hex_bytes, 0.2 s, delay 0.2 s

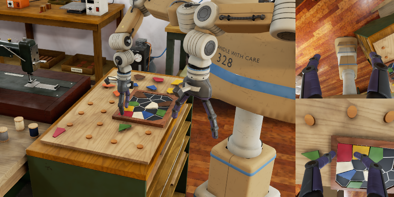R -91 797 1469, -1 100 0, 24 0 97, 47, tips 0 -32 146, 0 32 146. L 140 549 927, 0 100 0, -69 0 72, 126, tips 0 75 146, 0 -74 147. Base. Camera 853, 1 45 89, 100 -1 0

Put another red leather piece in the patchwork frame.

7FC8017F4800800800A02800800800800800800800800800800800800000800800800800800800800800800
